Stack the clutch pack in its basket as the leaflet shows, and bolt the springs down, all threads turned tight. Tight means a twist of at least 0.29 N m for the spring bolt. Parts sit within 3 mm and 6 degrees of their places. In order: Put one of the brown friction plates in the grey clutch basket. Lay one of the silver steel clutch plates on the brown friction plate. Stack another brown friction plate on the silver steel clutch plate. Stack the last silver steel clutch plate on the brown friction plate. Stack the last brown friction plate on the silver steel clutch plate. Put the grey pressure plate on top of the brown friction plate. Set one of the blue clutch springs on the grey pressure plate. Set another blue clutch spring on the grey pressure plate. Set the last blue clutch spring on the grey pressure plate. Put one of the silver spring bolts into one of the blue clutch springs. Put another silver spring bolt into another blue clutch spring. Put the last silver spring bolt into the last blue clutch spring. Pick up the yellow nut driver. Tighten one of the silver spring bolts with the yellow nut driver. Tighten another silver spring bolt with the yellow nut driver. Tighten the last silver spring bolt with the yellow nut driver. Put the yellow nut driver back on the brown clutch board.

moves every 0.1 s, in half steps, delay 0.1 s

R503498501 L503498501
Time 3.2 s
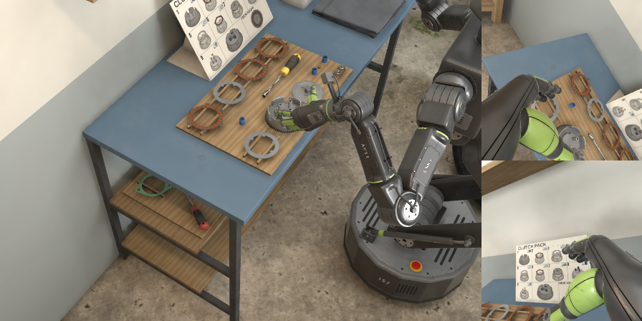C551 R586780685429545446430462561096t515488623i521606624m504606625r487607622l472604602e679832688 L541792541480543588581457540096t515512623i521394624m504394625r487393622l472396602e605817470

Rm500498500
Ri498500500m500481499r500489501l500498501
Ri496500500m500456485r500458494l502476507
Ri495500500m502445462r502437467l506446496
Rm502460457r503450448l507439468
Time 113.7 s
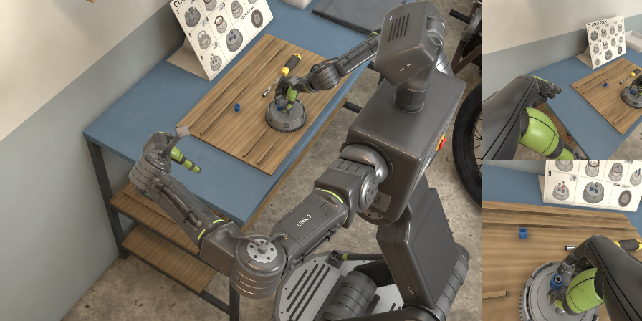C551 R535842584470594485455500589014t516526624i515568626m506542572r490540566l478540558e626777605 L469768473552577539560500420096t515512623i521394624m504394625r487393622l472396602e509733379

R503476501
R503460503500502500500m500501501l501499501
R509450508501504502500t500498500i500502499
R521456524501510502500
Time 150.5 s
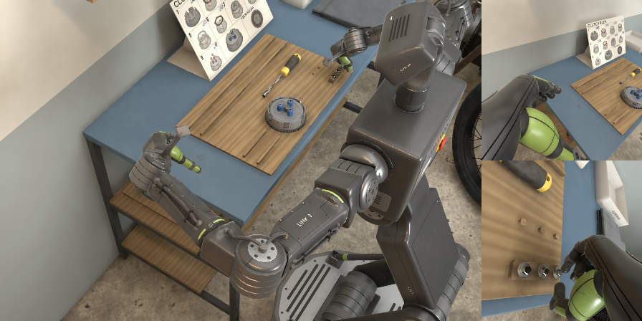C551 R593848639534594510454507589006t517531607i518562608m506543574r490540566l479539560e654764600 L469768473552577538560500420096t515512623i521394624m504394625r487393622l472396602e509733380

R504520511
R501516504
R500510500
R502504499500500500500
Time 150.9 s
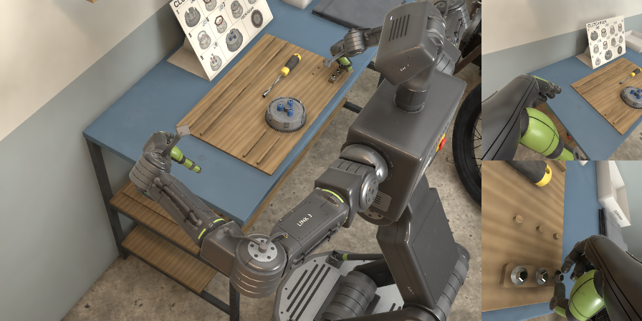C551 R593852642533594511454506588006t517531607i518562608m506543574r490540566l479539560e653766600 L469768473552577538560500420096t515512623i521394624m504394625r487393622l472396602e509733380

hold
hold
hold
hold
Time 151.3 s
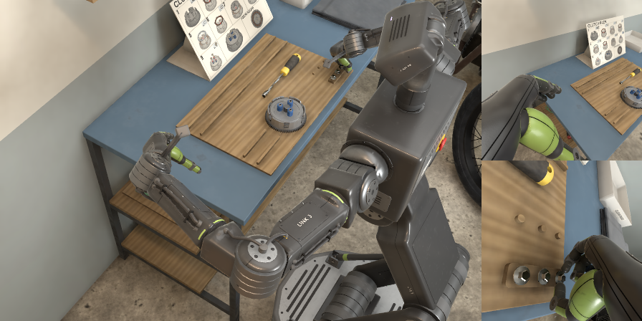C551 R593853642533594510454507588007t517531607i518563608m506543574r490540566l479539560e653767600 L469768473552577539560500420096t515512623i521394624m504394625r487393622l472396602e509733380

Rt501501500
Ri500495500
hold
Ri500500499
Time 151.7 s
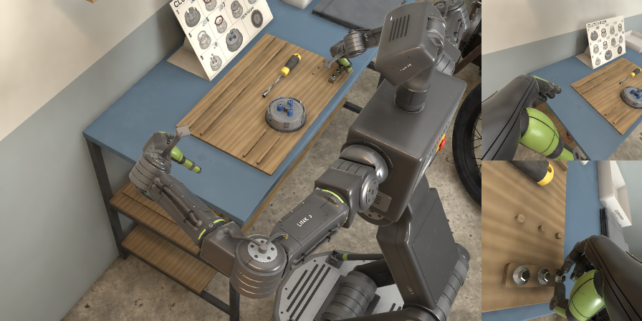C551 R593853642533594510454507588006t517531607i518562608m506543574r490540566l479539560e653766600 L469768473552577539560500420096t515512623i521394624m504394625r487393622l472396602e509733380

Rt500504498i500499498m500500498r500501498l500500499
Rt501505498m500500497r500500497l500500497
Rm500500497r500500497l501500497
R500498500m500500497r500500497
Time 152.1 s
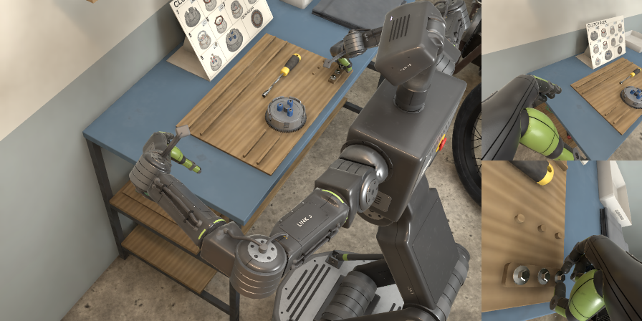C551 R593853642533594510454507588005t517532606i518561607m506543572r490540564l479539558e653766600 L469768473552577539560500420096t515512623i521394624m504394625r487393622l472396602e509733380

R500494500i500497499m500500497r500500497l501500498
R500488500m500500497r500500497l500500498
R502480499t500502499i500498500m500500497r500500497l500500498
R502464499i500499500r500501498l500501498
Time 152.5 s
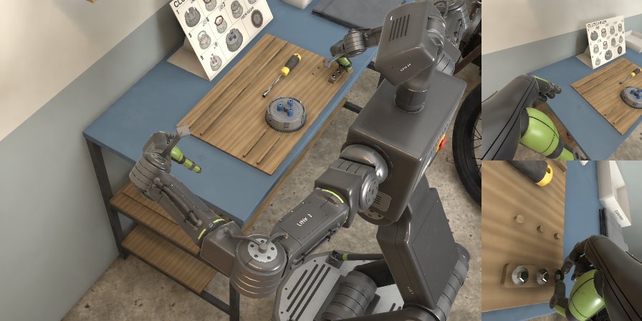C551 R593852642533594510454507588004t518533606i518561607m506543569r491540561l479539556e654766600 L469768473552577538560500420096t515512623i521394624m504394625r487393622l472396602e509733380

R501448497m500501499
R502438499i501498499r499501500l500501500
R502436499m500500501
R501446497
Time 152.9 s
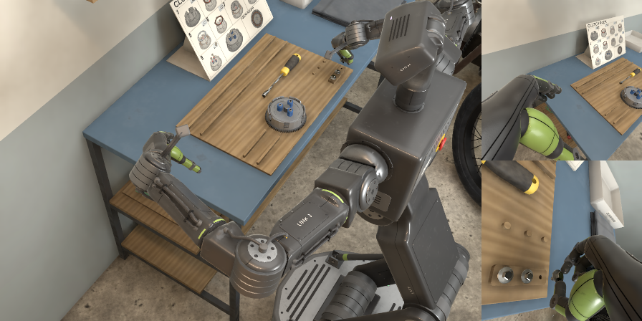C551 R593842642533594511454506588004t518533606i518561608m506544567r490541559l479540554e656760600 L469768473552577538560500420096t515512623i521394624m504394625r487393622l472396602e509733380

R501462497
R502478499
hold
hold
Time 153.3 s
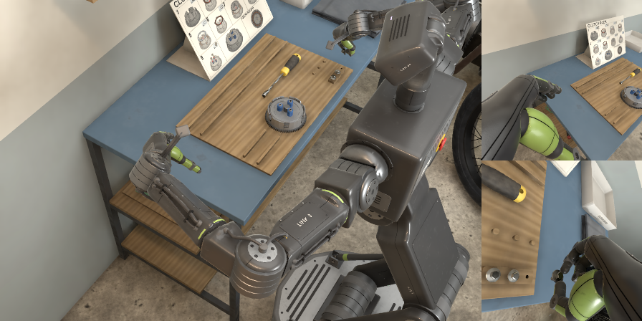C551 R593833642533594511454506588004t518533606i519561608m507544568r490541560l479541554e658756599 L469768473552577538560500420096t515512623i521394624m504394625r487393622l472396602e509733380

hold
R490498484500494500500
R478496467500486500500
R462496443500478500500
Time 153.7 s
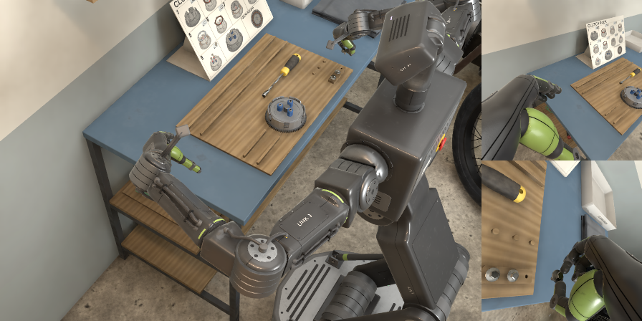C551 R592833640533594511451507587004t518533606i519561608m507544568r490541560l479541554e658756599 L469768473552577538560500420096t515512623i521394624m504394625r487393622l472396602e509733380

R448494427500470500500
R440494417500464500500
R439494413500464500500
R440494417500464500500e474528509
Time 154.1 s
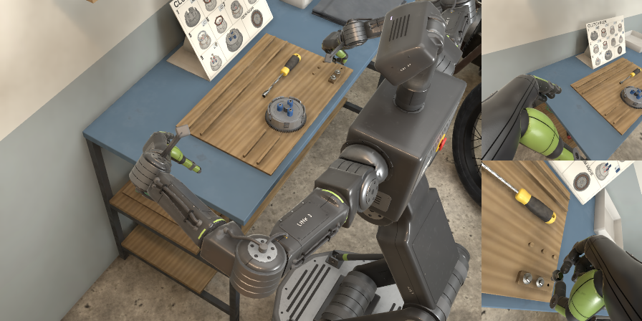C551 R580833624530594519432507573004t518533606i519561608m506544568r490541560l479541554e655762600 L469768473552577538560500420096t515512623i521394624m504394625r487393622l472396602e509733380

R440494417500464500500
R439492415500464500500
R439494413498464501500
R440494417498464501500
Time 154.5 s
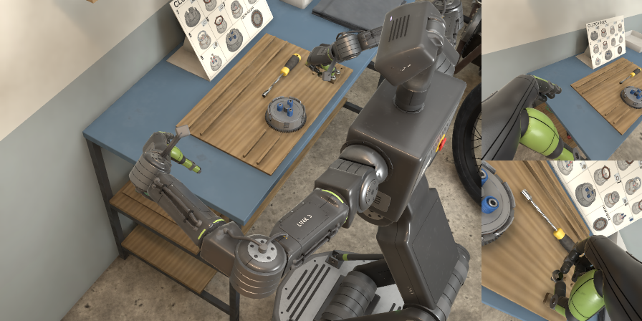C551 R566832606524594526415507552004t518533606i519561608m506544568r490541560l479541554e647770602 L469768473552577538560500420096t515512623i521394624m504394625r487393622l472396602e509733380

R442496416500464500500
R442502418500464500500
R444508422500466500500
R455516435501470502500
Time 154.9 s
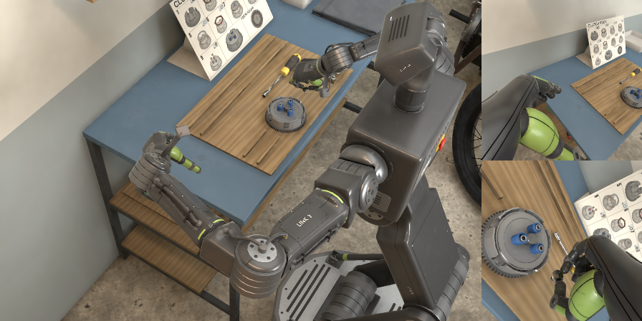C551 R552832589516594531404507528004t518533606i519561608m506544568r490541560l479541554e634781602 L469768473552577538560500420096t515512623i521394624m504394625r487393622l472396602e509733380

R469520452499478503500
R485514474498488501500
hold
hold
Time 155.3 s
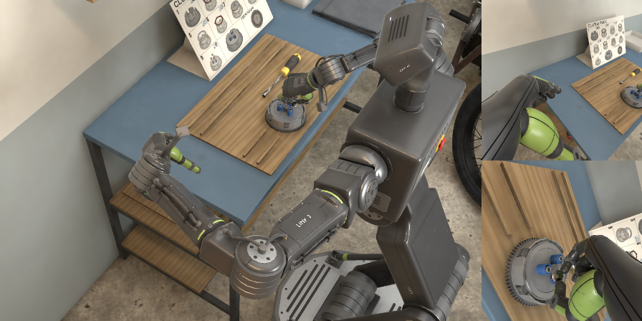C551 R546835580512594533401507514004t518533606i519561608m506544568r490541560l479541554e630786601 L469768473552577539560500420096t515512623i521394624m504394625r487393622l472396602e509733380

hold
hold
R501500502495500504500
R499500503487500506500
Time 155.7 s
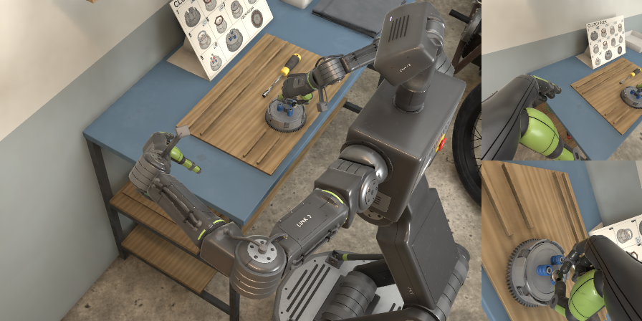C551 R546835580511594533401507514004t518533606i519561608m506544568r490541560l479541554e630785601 L469768473552576539560500420096t515512623i521394624m504394625r487393622l472396602e509733380

R498502505478500510500
R496504506471500514500
R494504506469500515500e534472505
R494506506471500514500e527474504
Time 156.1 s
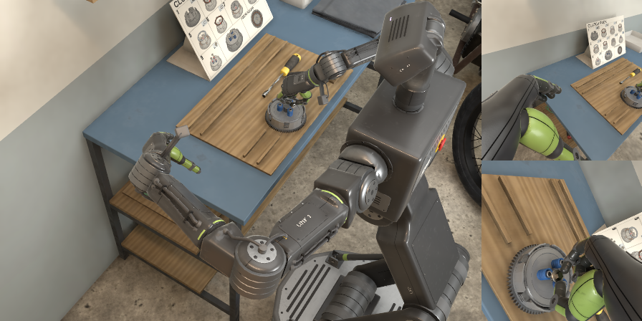C551 R544836581503599516401501514004t518533606i519561607m506544568r490541560l479541554e637781602 L469768473552576539560500420096t515512623i521394624m504394625r487393622l472396602e509733380

R497508503482500510500
R500510500491500505500
R502508499
R503506501
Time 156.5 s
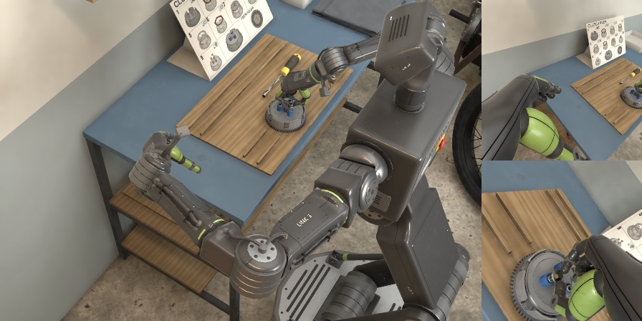C551 R543839581497600504401497514004t518533606i519561607m506544568r490541560l479541554e639779602 L469768473552577539560500420096t515512623i521394624m504394625r487393622l472396602e509733380

hold
hold
hold
Rt500501500i500499499
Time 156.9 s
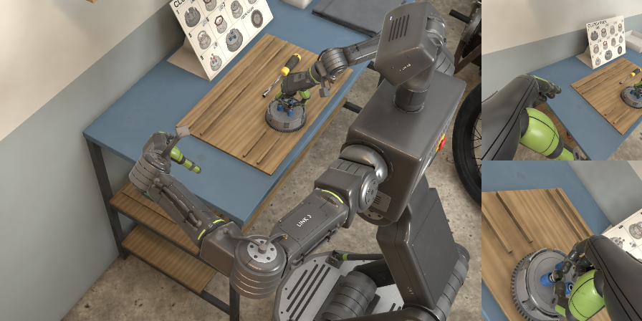C551 R543839581497600504401497514004t518533606i519561607m506544568r490541560l479541554e639779602 L469768473552577539560500420096t515512623i521394624m504394625r487393622l472396602e509733380

Rt500499500i500499500
Rt500497501i500502500
R502498499t500496500i500505500
Rt500496500
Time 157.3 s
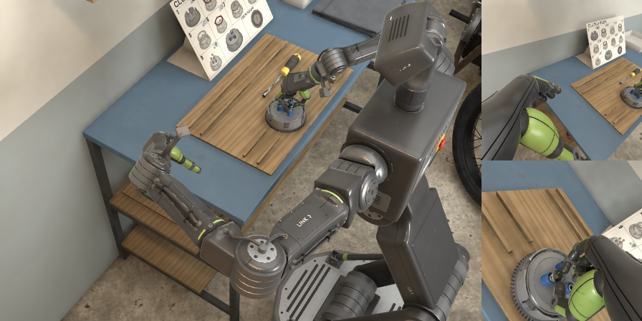C551 R543839581497600504401497514006t518531606i519562607m506544568r490541560l479541554e639779602 L469768473552577539560500420096t515512623i521394624m504394625r487393622l472396602e509733380

Ri499503500m500500503r500500502l500500502
Rm500500504l500498503
Rm500500505r500500502l500499504
Rr500500502l501499503
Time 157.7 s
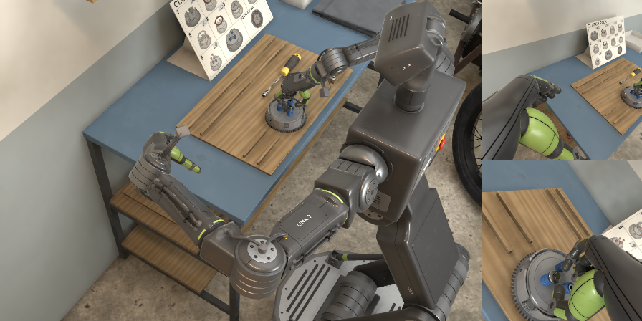C551 R543839581497600504401497514011t518528606i518566607m506544570r490541561l478540556e639779602 L469768473552577539560500420096t515512623i521394624m504394625r487393622l472396602e509733380

Rm500500502r500500502
Rr500500502
Rr500500502l500500501
Rr500500502
R502492499
R502480499
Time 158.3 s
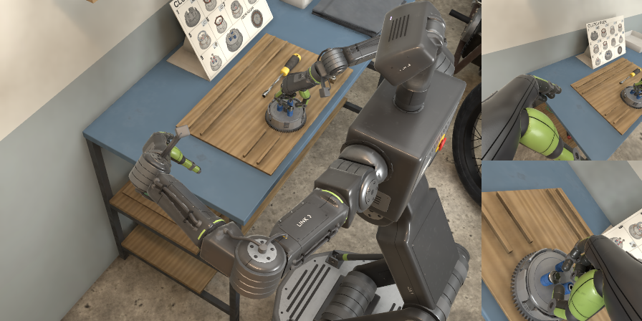C551 R543839581497600504401497514011t518528606i518566607m506543574r490541565l478539560e639779602 L469768473552577539560500420096t515512623i521394624m504394625r487393622l472396602e509733380

R505464502
R508450506502502499500
R519452519503510497500t500501500i500499500
R536468538504520494500t500504499i500497499m500500499r500500499l501500499
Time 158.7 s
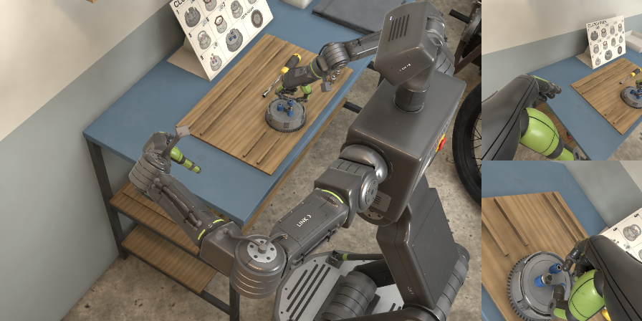C551 R544831582498600505401497515011t518528606i518566607m506543574r490541566l478539560e641775603 L469768473552577538560500420096t515512623i521394624m504394625r487393622l472396602e509733380

R552482554506528492500t500501500i500499500m500500501r500499500l501500500
R560492564506532492500t500504499i500496499m500500499r500500499l500500499
R564498569508534491500t500500501i500499500m500500501r500500501l500500501
R565500573507536489500t500504499i501496499m500500498r500500499l500500499
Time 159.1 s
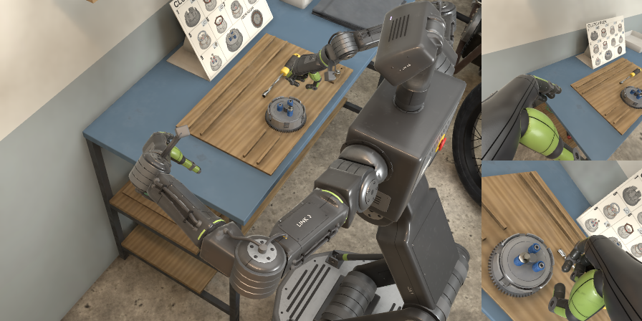C551 R555828594505600509407501536007t518531605i518563607m507543573r490540565l479539559e650766602 L469768473552577539560500420096t515512623i521394624m504394625r487393622l472396602e509733380

R564500571507536489500t500499500i500499500m500500501r500500501l501500500
R564502569509534489500t500503499i500496499m500500499r500500499l500500498
R562508570509534489500t500499501i500501501m500500502r500500501l500500501
R558518565507536489500i500502501l500500501
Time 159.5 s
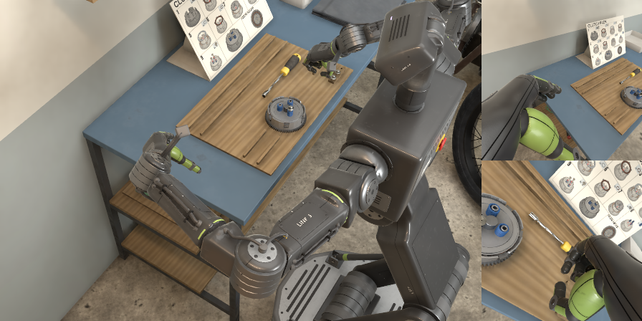C551 R569828610516598512420506559004t518533605i518560606m507543573r490540565l479539558e656759600 L469768473552577539560500420096t515512623i521394624m504394625r487393622l472396602e509733380

R554532560508536491500
R549544557509536490500
R545556552509534489500
R542560547507532489500
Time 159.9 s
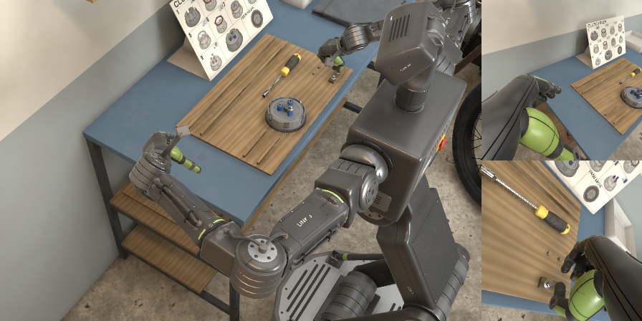C551 R580835621525596511436507577006t518532606i518562607m507543575r490540566l479539560e656760600 L469768473552577539560500420096t515512623i521394624m504394625r487393622l472396602e509733380

R534554537506528492500
R523536524505520496500
R513520513505510496500
hold
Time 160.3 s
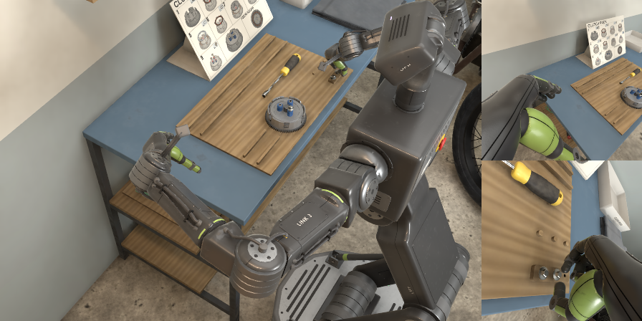C551 R587846630532594509454507588006t518532606i518562607m507543575r490540566l479539560e653766600 L469768473552577538560500420096t515512623i521394624m504394625r487393622l472396602e509733380

hold
hold
hold
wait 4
R505506513499500503500
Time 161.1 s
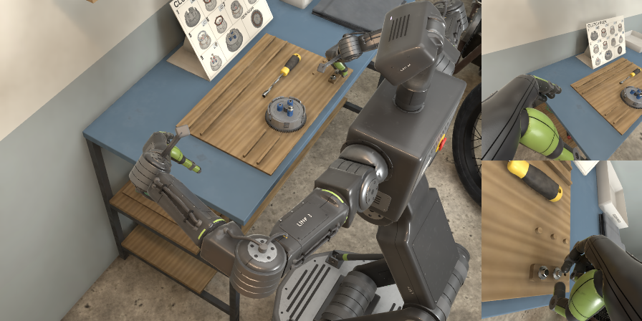C551 R588847630534594510455507589006t518532606i518562607m507543575r490540566l479539560e652767600 L469768473552577538560500420096t515512623i521394624m504394625r487393622l472396602e509733380

R507514527499498503500
R508520525
R506522513
R504518505
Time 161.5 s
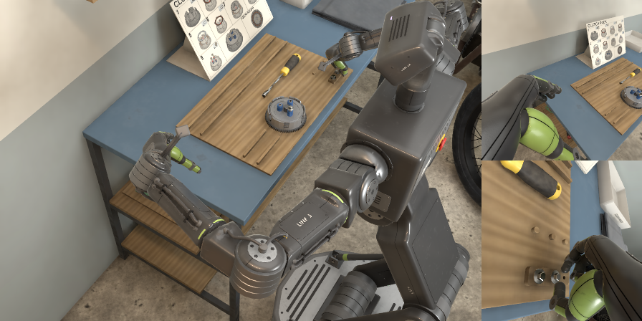C551 R589851635533594510454507589006t518532606i518562607m507543575r490540566l479539560e652768600 L469768473552577538560500420096t515512623i521394624m504394625r487393622l472396602e509733380

R503512501
hold
hold
R502502499
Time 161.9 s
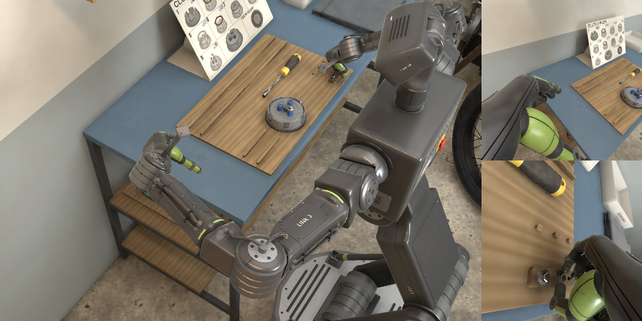C551 R589853635533594510454507589006t518532606i518563607m507543575r490540566l479539560e652769600 L469768473552577539560500420096t515512623i521394624m504394625r487393622l472396602e509733380

Ri499499501
Rt500501500i499499500
Rt500503499i500497499m500500498r500500499l500500499
R502500499t501504499i501496498m500500497r500500497l501500497
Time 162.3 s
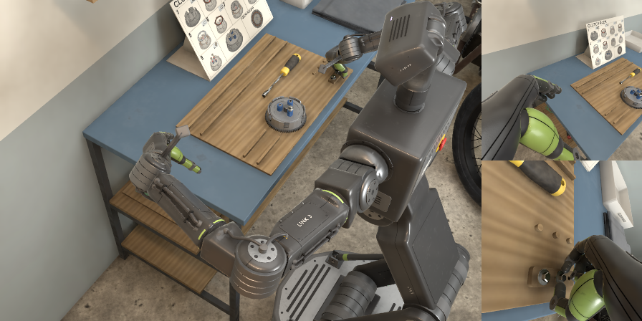C551 R589853635533594510454507589006t517532606i518563608m507543575r490540566l479539560e652769600 L469768473552577539560500420096t515512623i521394624m504394625r487393622l472396602e509733380

R502498499m500500497
R502492499m500500497r500500497l501501497
R502484499i500498499m500500497r500500497l501500497
R502474499t500504498i500497499m500500497l500500498
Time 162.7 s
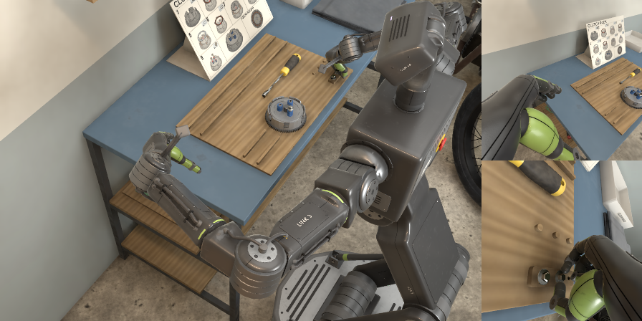C551 R589852635533594510454507589005t518532606i518561607m507543571r490540562l479540556e652768600 L469768473552577538560500420096t515512623i521394624m504394625r487393622l472396602e509733380

R502456499m500500497r500500497l500500498
R502440499
R502434499t500502500i501498499m500500497r500501498l500501499
R502440499i500498499m500501499r500502499
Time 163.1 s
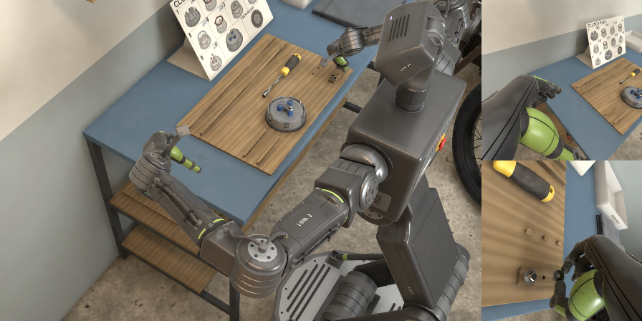C551 R589842635533594510454506589004t518533606i518562608m507543567r490540559l479540554e655762600 L469768473552577538560500420096t515512623i521394624m504394625r487393622l472396602e509733380

R502456499r500501500
R502472499m500500502r500500501l500500501
R499486498
R502494499
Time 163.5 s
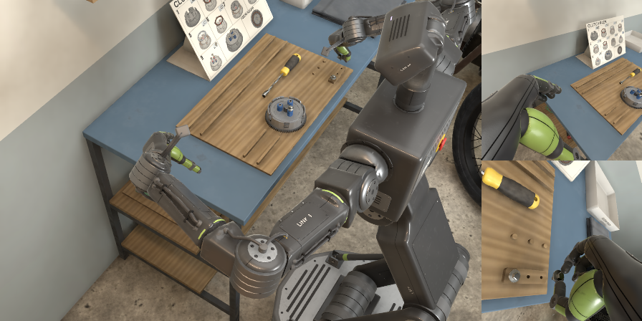C551 R589834635533594510454507588004t518533606i518562608m507544567r490541559l478540554e656759600 L469768473552577538560500420096t515512623i521394624m504394625r487393622l472396602e509733380

hold
hold
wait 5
R494498489500494500500
R481496477500486500500
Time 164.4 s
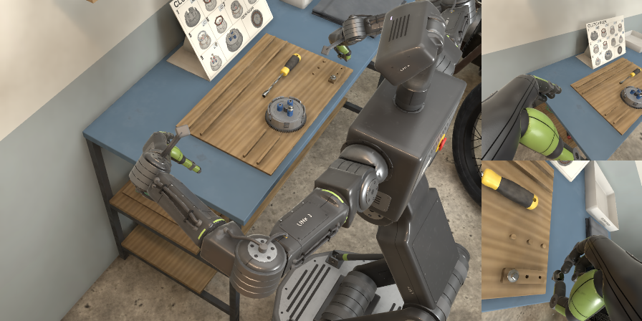C551 R589834635533594510454507589004t518533606i518562608m507544568r490541560l478540554e656759600 L469768473552577538560500420096t515512623i521394624m504394625r487393622l472396602e509733380

R464496457500476500500
R451494445500468500500
R446494436500464500500
R444492437502464499500e479520507
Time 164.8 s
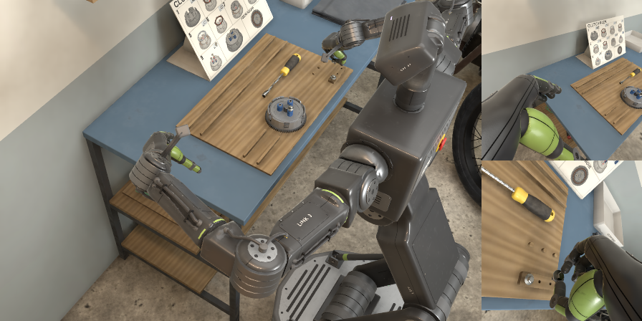C551 R580833626531594516437507578004t518533606i518562608m507544568r490541560l478540554e654763601 L469768473552577538560500420096t515512623i521394624m504394625r487393622l472396602e509733380

R444492437500464500500
R444492437500462500500
R446494436500462500500
R446494436500464500500
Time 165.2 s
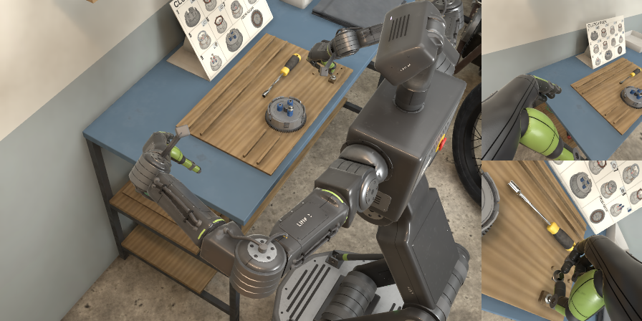C551 R567832612525594524418507557004t518533606i518562608m507544568r490541560l478540554e648769602 L469768473552577538560500420096t515512623i521394624m504394625r487393622l472396602e509733380

R447494438500464500500
R447496438501464502500
R448504440501464502500
R451514443500464500500
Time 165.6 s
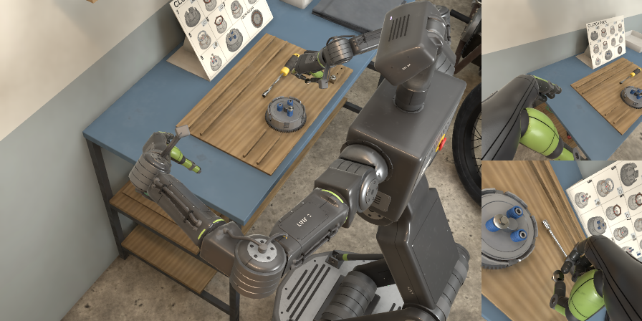C551 R556831601519594530407507536004t518533606i518562608m507544568r490541560l478540554e642774603 L469768473552577538560500420096t515512623i521394624m504394625r487393622l472396602e509733380

R462518456500472500500t499501499r500500501
R474516469498480501500
R490510482498490501500
hold
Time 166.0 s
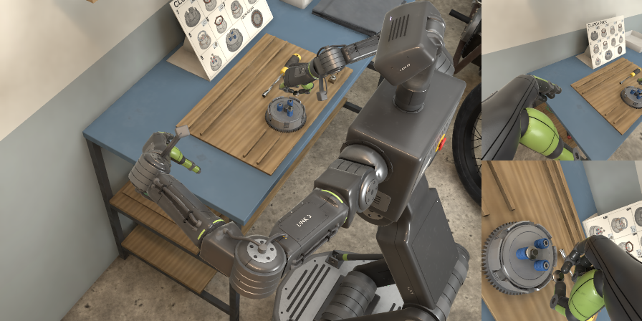C551 R547835591512594533401508515005t517533606i518562607m507544568r490541560l478540554e635781602 L469768473552577539560500420096t515512623i521394624m504394625r487393622l472396602e509733380

hold
hold
hold
R499498503494500502500
R496498501487498506500
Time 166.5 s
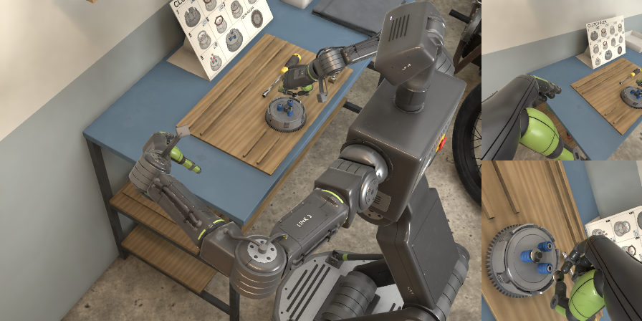C551 R547836590512594532401507514005t517533606i518562607m507544568r490541561l478540554e635781602 L469768473552577539560500420096t515512623i521394624m504394625r487393622l472396602e509733380

R494500502478500510500
R494502502468500511500
R492502503467500514500
R492504503470500512500
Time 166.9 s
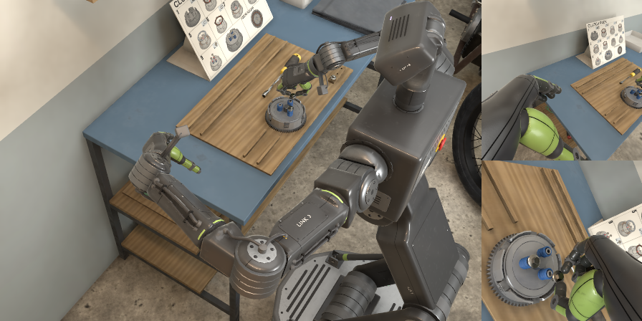C551 R545836590505599515401503513004t517533606i518561607m507544568r490541561l478540554e640777602 L469768473552577539560500420096t515512623i521394624m504394625r487393622l472396602e509733380

R496508501482500508500
R498510501491500505500t500502499
R502508499
R502506499
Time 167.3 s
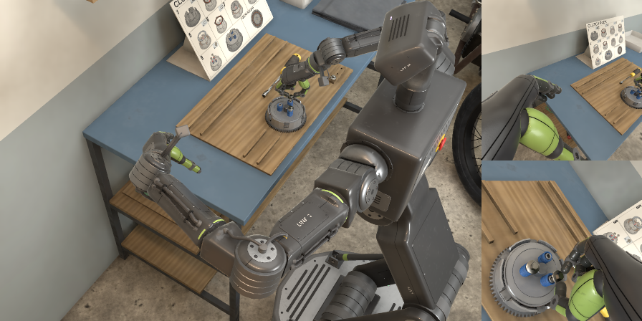C551 R543838590499600503401499513004t517533606i518561607m507544568r490541561l478540554e641777602 L469768473552577539560500420096t515512623i521394624m504394625r487393622l472396602e509733380

R502502499
hold
hold
Rt500501500i500499500
